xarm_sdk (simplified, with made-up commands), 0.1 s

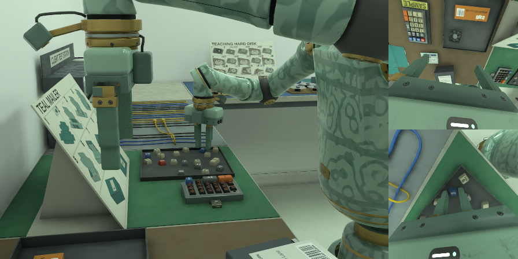R 428 -308 29, 1 0 -100, -85 53 0, 25. L 575 385 257, 0 0 -100, 0 -100 0, 110. Base. Camera 495 866 408, -3 -96 -27, -100 3 0
right.set_servo_cartesian([427.8, -308.1, 29.5, -179.8, 0.2, -122.3])
right.set_gripper_position(193)
left.set_servo_cartesian([575.2, 384.6, 256.7, 180.0, 0.0, 0.0])
left.set_gripper_position(850)
base.move(0.0, 0.0, 0.0)

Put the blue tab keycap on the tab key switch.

right.set_servo_cartesian([428.3, -308.1, 21.0, -179.7, 0.2, -122.3])
left.set_servo_cartesian([575.2, 384.7, 256.7, 180.0, 0.0, 0.0])
